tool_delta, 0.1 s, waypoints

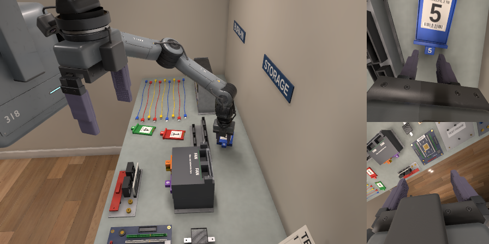R -138 209 341, 0 100 0, -32 0 -95, 94. L 167 752 896, 6 98 20, 95 1 -30, 40. Base. Camera 806, -2 58 82, 100 4 0

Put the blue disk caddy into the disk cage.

R500501500 L502502509500500499500 B500500500
